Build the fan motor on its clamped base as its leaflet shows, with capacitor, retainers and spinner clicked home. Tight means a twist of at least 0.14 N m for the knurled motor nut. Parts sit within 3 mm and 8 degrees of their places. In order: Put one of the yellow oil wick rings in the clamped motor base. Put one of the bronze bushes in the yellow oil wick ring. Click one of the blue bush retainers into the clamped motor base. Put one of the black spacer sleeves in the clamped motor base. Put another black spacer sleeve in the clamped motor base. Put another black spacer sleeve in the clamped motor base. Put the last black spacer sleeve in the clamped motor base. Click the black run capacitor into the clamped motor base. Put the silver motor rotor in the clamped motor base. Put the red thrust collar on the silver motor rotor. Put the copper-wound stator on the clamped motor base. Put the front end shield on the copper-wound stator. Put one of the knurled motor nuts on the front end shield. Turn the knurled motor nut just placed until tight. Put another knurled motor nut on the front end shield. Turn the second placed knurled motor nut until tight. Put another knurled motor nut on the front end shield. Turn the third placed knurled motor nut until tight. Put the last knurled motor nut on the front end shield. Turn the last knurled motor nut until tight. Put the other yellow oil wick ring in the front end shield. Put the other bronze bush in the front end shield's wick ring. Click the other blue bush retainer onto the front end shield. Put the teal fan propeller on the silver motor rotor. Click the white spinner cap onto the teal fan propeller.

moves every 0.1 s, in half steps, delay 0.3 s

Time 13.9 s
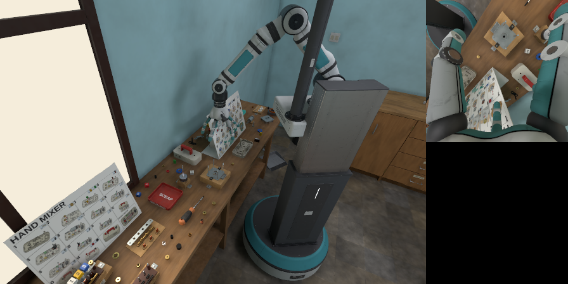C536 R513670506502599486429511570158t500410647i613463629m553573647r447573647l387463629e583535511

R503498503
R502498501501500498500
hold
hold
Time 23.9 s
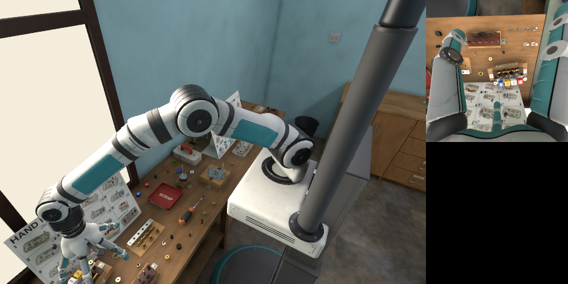C536 R414676337512599493401512492158t500410647i613463629m553573647r447573647l387463629e491563371

R504536499e499544497
R504538499e499544497
R502536501e499544497
R502526501e500540500
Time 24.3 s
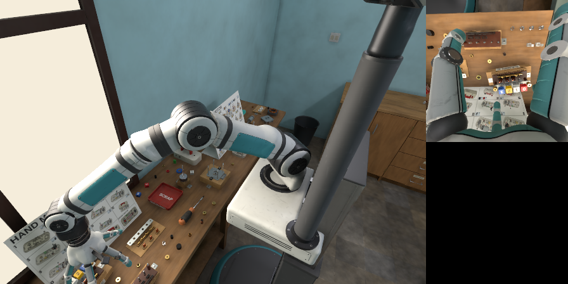C536 R414687337512599493401512492158t500410647i613463629m553573647r447573647l387463629e490573371

R504510501e502524501
R504500501
hold
hold
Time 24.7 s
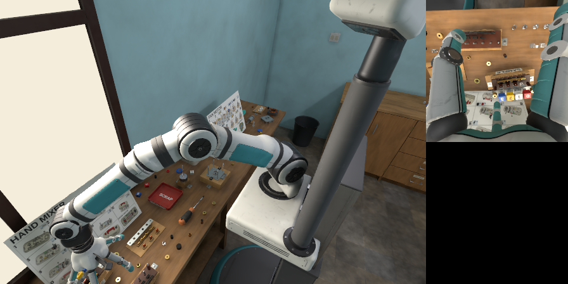C536 R414694337512599493401512492158t500410647i613463629m553573647r447573647l387463629e490581371

hold
R504502506t500501500m499499500r501499500
R506506513t500505500m497496500r503496500
R507508515501502503500t500508500m496494500r504494500
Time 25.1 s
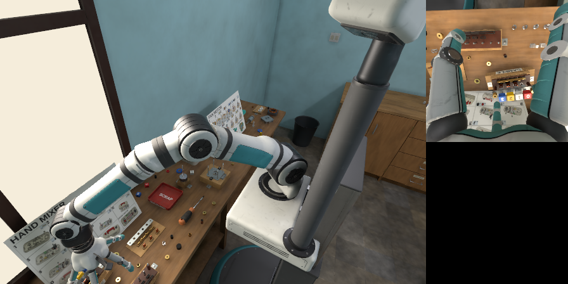C536 R414694337512599493401512492158t500410647i613463629m553573647r447573647l387463629e491582371

R507510515t500510500m495493500r505493500
R507510515500502500500t500510500m494492500r506492500
R505510516500502500500t500508500m494491500r506491500
R506510515502502501500t500506500m494491500r506491500
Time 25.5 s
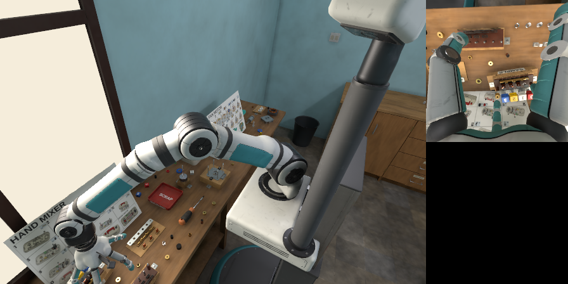C536 R415696339511599493401511493151t500417647i613463629m549567647r451567647l387463629e491581372

R508508513501502503500t500505500m494491500r506491500
R507508515501502503500t500506500m493491500r507491500
R506508515t500506500m493491500r507491500
R506508515502502501500t500507500m493491500r507491500
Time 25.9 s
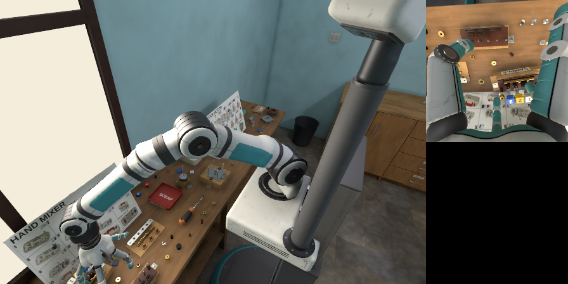C536 R415699342511599494401511494126t500427647i613463629m542557647r458557647l387463629e491581373

R506508515501504503500t500508500m494491500r506491500
R506508515t500509500m493491500r507491500
R507508515502502501500t500509500m493491500r507491500
R506508515502502501500t500508500m493491500r507491500
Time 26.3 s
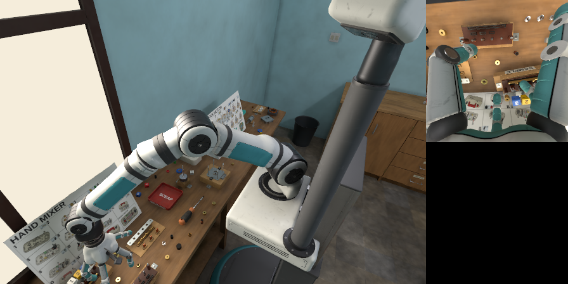C536 R416701346510599495401510496103t500435647i613463629m533546647r467546647l387463629e491581374

R506508515501504503500t500509500m493490500r507490500
R506508515t500510500m493490500r507490500
R506508515501502503500t500510500m493490500r507490500
R504508514501502503500t500511500
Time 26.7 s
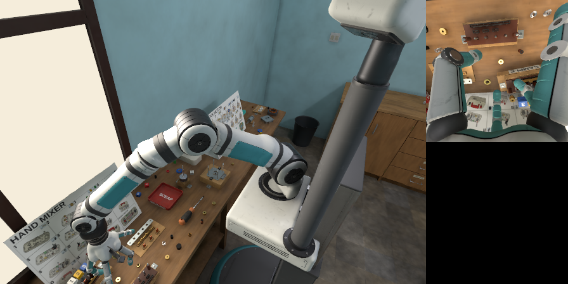C536 R417704349509599495400509498078t500446647i613463629m526535647r474535647l387463629e491580375

R501508515501504503500t500511499m496495499r504495499
R501508515t500511499m497496499r503496499
R501506515501502503500t500511500
R499506516501504503500t500503499m498497499r502497499
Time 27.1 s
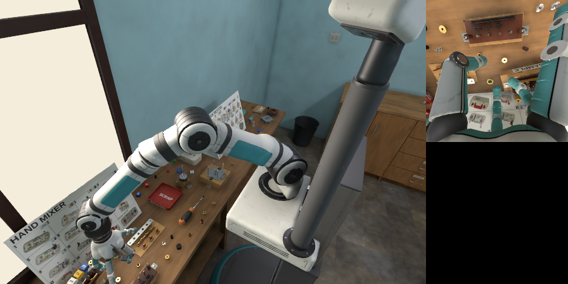C536 R417706352507600496400507500052t500459647i613463629m518525647r482525647l387463629e491580376

R499506516t500513494i497501502m492488494r508488494l503501502
R499506516501504503500t500502500i500501500m500500501r500500501l500501500
R497504516t500502500i500501500m499499500r501499500l500501500
R495504515501504503500t500509496i497501503m495494496r505494496l503501503
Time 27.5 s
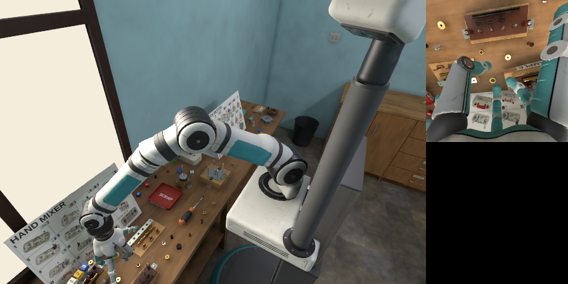C536 R417708355506600496400506503039t500470646i613463629m515521646r485521646l387463629e490580377

R493506514t500499501i501499499m502503501r498503501l499499499
R493504514502502501500t500497503
R493502514501504503500
R493502514501504503500
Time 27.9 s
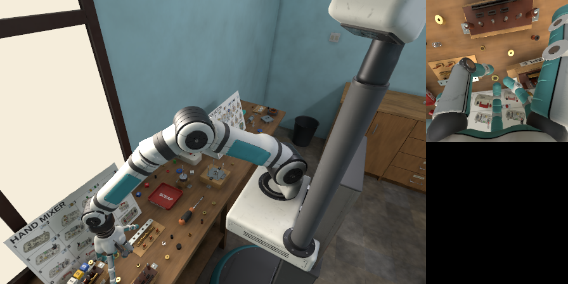C536 R415710359504600497400504506022t500479642i611465631m511515643r489515643l389465631e489581379

R491502514501502503500
R490502511501502503500
R490500511
R490500511501502503500
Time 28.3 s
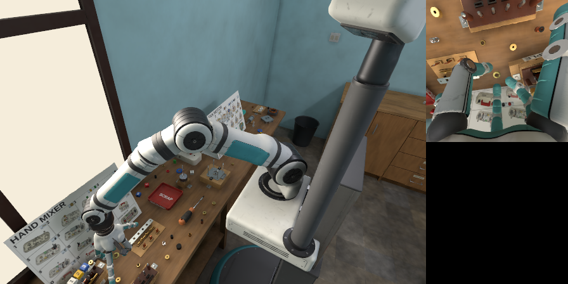C536 R413711362503600498400503508036t500473647i612463629m515521646r485521646l388463629e488582380

R489500513501504503500
R489500513
R489500513
R488498511501502503500
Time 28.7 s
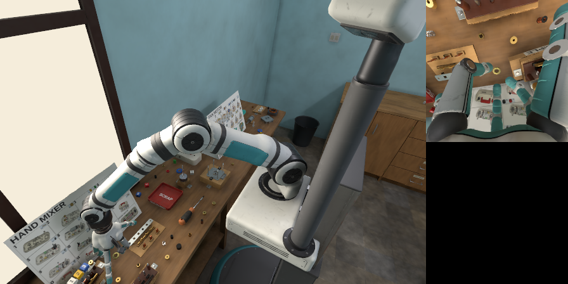C536 R410711364501600499401502510037t500473647i613463629m515521646r485521646l387463629e487584381

R488498511
R490500511
R490500511500502500500
R488500511
